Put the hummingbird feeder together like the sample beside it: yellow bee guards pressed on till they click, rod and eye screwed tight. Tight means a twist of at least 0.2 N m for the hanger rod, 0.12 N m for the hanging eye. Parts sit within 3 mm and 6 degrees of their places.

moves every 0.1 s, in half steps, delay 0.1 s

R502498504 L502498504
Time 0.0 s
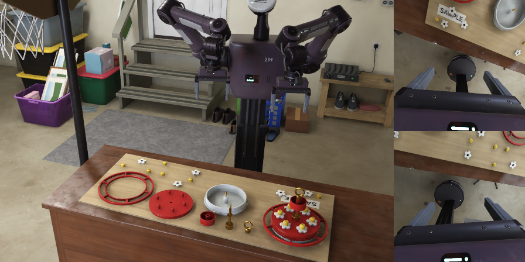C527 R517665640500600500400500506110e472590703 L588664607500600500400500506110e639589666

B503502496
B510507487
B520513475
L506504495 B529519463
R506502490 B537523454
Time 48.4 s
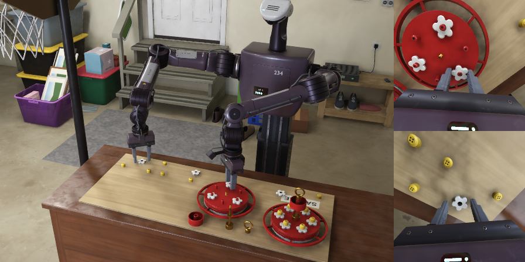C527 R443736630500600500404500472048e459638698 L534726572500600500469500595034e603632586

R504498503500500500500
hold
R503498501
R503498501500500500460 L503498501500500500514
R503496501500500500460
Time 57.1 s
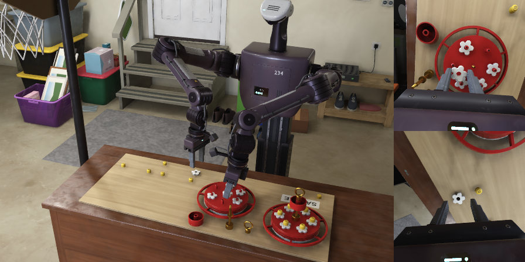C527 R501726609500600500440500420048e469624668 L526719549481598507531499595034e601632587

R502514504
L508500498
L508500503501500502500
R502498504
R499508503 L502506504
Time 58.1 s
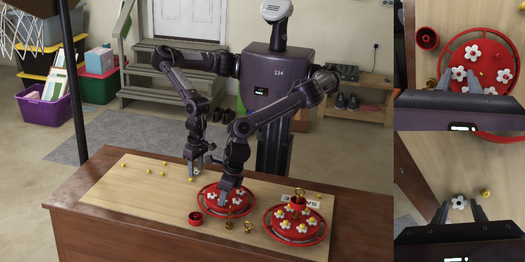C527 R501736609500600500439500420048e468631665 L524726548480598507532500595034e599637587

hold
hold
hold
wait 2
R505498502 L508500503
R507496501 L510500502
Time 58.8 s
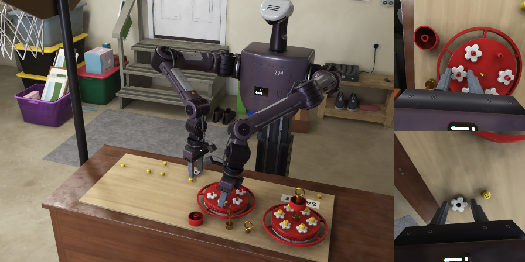C527 R501736609500600500439500421048e468631665 L524726548480598507532500595034e599637587

hold
R504498500 L508500503
hold
L506500503
R503498501500500500460 L506500503500500500511
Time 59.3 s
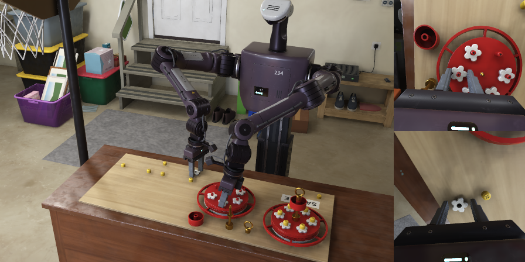C527 R502736609500600500439500421048e468631665 L525726548480598507532500595034e600637587

R503498501500500500460
R503498501500500500460
hold
R502498504498500501460
R501498502498500501490
R503496501500500500490 L504494503
R503484501500500500490 L504480503
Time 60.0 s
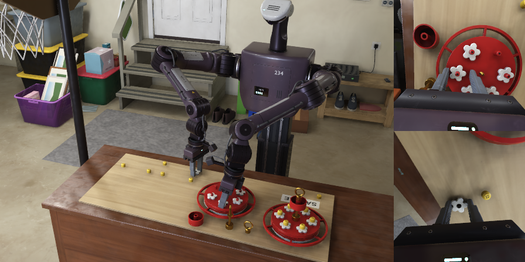C527 R501736609500600500439500421034e468631665 L525726548480598507532500595045e600637587

R505468497500498500500 L513466504499498498500
R511444487500488500500 L544460511498492496500
R520430469501476502500 L575464519500486496500e573460475
R534440439501458502500 L600474522500482496500e594462473
R544460416501444502500 L610486524499482494500
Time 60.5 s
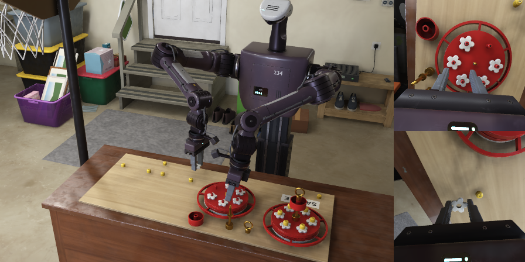C527 R504724604500600500450500413034e472624661 L536718550483598505525500597045e617627582

R547480405500436500500 L612492525499480494500
R546494406500434500500e573490419 L609496527499480494500
R544498407497434499500e581494422 L608498529501480493500
R543496414497438499500e581500431 L608496529500480491500
R534498435498450501500 L610498528500480491500
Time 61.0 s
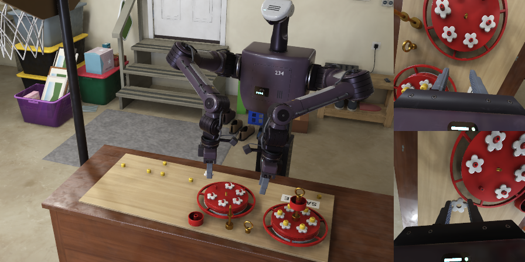C527 R516720578500600501509501400034e492621641 L566717557488599501506500600045e645624580

R522498457498466501500 L608500529501480493500e578498516
R510500481497484499500 L607502528503480492500
L607504528503480492500
L605508528501480493500
R497498504 L603514529500480491500
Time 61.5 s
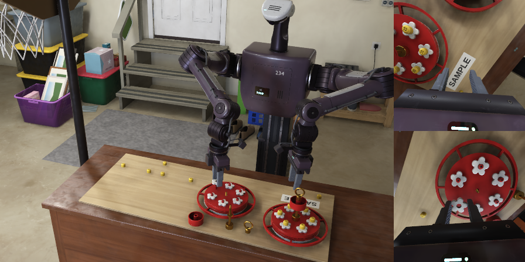C527 R521720569500600500530500405034e497622637 L596717564494600499487500599045e670626587

L602526528503482492500e567522533
L589536523503484494500e554520530
L558540517502488495500e531522516
L528536510e510520502
L509520504499498498500e498508496
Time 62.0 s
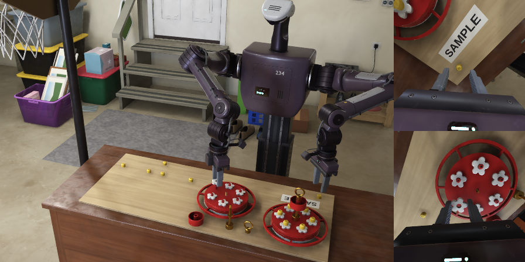C527 R521720569500600500529500404034e497622637 L618726569499600500473499596045e683632594

hold
hold
L500498504
hold
hold
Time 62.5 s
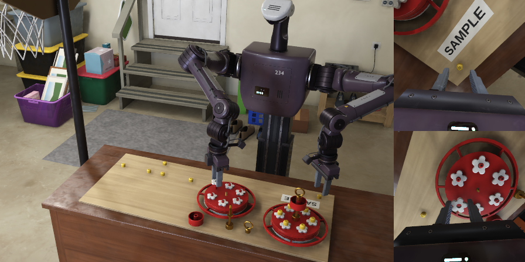C527 R521720569500600500529500404034e497622637 L619728569500600500472500596045e683632594

R496500505 L495498503
L493498504
hold
hold
R500498504
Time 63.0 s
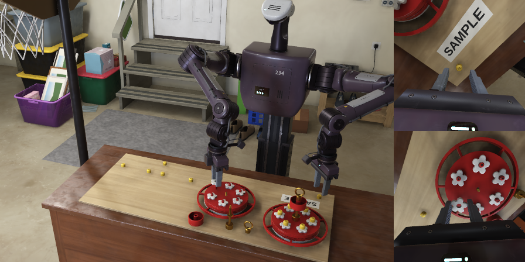C527 R520720569500600500529500404034e497622637 L618728570500600500472500596045e683632594

hold
R500502504500498500500 L499506503500500500487
R499508503500496500500 L498522501
R499514503500496500500 L498534501
R499520503 L499534503
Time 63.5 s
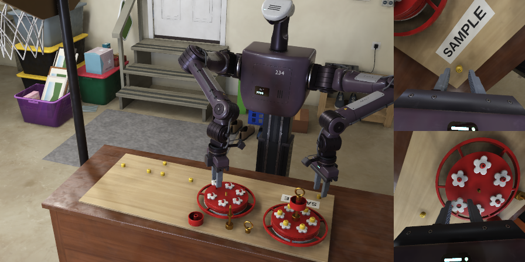C527 R521722570500600500531500405034e497623636 L618732569500600500472500596032e682634593

R499520503 L499524503
R499520503
R500514504
hold
hold
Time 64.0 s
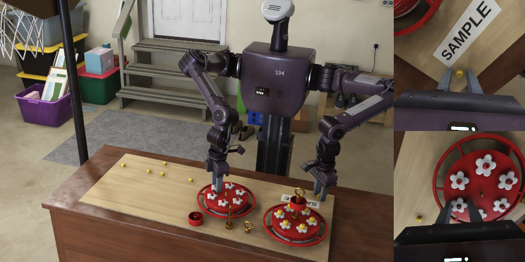C527 R521726569500600500532500405034e497625635 L618736569500600500472500596032e681635592

hold
R497500504500498500511 L499498503500500500468
hold
R499498503500500500500
hold
hold
